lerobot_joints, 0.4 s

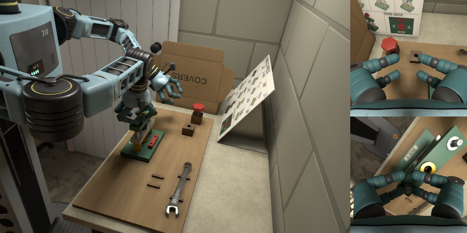R joints 87 23 -90 102 -87 82 -132, 399 10 990, -9 14 -99, 86 52 0, 10, tips 19 -13 108, 19 13 108, -19 14 109, -19 -16 109. L joints 64 63 -81 128 -155 63 -18, 532 193 993, 76 -7 -64, -10 -100 0, 30, tips 19 23 109, 19 -23 109, -19 -24 109, -19 24 109. Torso joints 740. Base. Camera 563 -669 1443, -4 85 -52, 99 9 7
{"right_j1.pos": 86.9, "right_j2.pos": 22.8, "right_j3.pos": -90.3, "right_j4.pos": 102.3, "right_j5.pos": -86.5, "right_j6.pos": 82.0, "right_j7.pos": -132.1, "right_grip.pos": 9, "right_thumb_x.pos": 18.6, "right_thumb_y.pos": -13.2, "right_thumb_z.pos": 108.1, "right_index_x.pos": 18.6, "right_index_y.pos": 12.7, "right_index_z.pos": 108.2, "right_middle_x.pos": -18.6, "right_middle_y.pos": 14.4, "right_middle_z.pos": 109.2, "right_ring_x.pos": -18.6, "right_ring_y.pos": -15.7, "right_ring_z.pos": 109.4, "left_j1.pos": 64.0, "left_j2.pos": 63.3, "left_j3.pos": -81.2, "left_j4.pos": 127.6, "left_j5.pos": -155.0, "left_j6.pos": 63.5, "left_j7.pos": -17.9, "left_grip.pos": 27, "left_thumb_x.pos": 18.6, "left_thumb_y.pos": 23.2, "left_thumb_z.pos": 109.0, "left_index_x.pos": 18.6, "left_index_y.pos": -22.7, "left_index_z.pos": 108.8, "left_middle_x.pos": -18.6, "left_middle_y.pos": -23.7, "left_middle_z.pos": 109.2, "left_ring_x.pos": -18.6, "left_ring_y.pos": 23.6, "left_ring_z.pos": 108.9, "t1.pos": 740.3, "forward.pos": 0.0, "left.pos": 0.0, "turn_left.pos": 0.0}

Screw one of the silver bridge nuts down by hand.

{"right_j1.pos": 90.3, "right_j2.pos": 23.8, "right_j3.pos": -93.2, "right_j4.pos": 106.2, "right_j5.pos": -94.3, "right_j6.pos": 77.8, "right_j7.pos": -66.5, "right_grip.pos": 4, "right_thumb_x.pos": 18.6, "right_thumb_y.pos": -12.0, "right_thumb_z.pos": 107.4, "right_index_x.pos": 18.6, "right_index_y.pos": 9.5, "right_index_z.pos": 105.6, "right_middle_x.pos": -18.6, "right_middle_y.pos": 9.1, "right_middle_z.pos": 105.1, "right_ring_x.pos": -18.6, "right_ring_y.pos": -9.2, "right_ring_z.pos": 104.9, "left_j1.pos": 64.5, "left_j2.pos": 63.4, "left_j3.pos": -80.8, "left_j4.pos": 127.7, "left_j5.pos": -154.1, "left_j6.pos": 63.7, "left_j7.pos": -18.3, "left_grip.pos": 26, "left_thumb_x.pos": 18.6, "left_thumb_y.pos": 22.4, "left_thumb_z.pos": 108.7, "left_index_x.pos": 18.6, "left_index_y.pos": -22.7, "left_index_z.pos": 108.7, "left_middle_x.pos": -18.6, "left_middle_y.pos": -23.5, "left_middle_z.pos": 109.1, "left_ring_x.pos": -18.6, "left_ring_y.pos": 23.4, "left_ring_z.pos": 108.9, "t1.pos": 735.8, "forward.pos": 0.0, "left.pos": 0.0, "turn_left.pos": 0.0}
